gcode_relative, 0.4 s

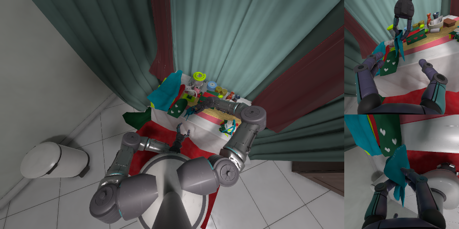R 386 -249 146, 27 44 -85, -63 -59 -51, 0, tips 0 -3 97, 8 3 97, -8 4 98. L 276 -156 163, 76 -62 -19, -62 -62 -47, 57, tips 0 34 96, 8 -34 96, -8 -34 97. Camera 43 -16 823, 46 -12 -88, -25 -97 0

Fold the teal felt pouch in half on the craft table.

T1 G91 G1 X27.5 Y-65.7 Z-10.4 A4.8 B-10.0 C-11.8 S0.0
T2 G91 G1 X-10.5 Y8.7 Z2.6 A0.0 B0.0 C0.0 S56.3
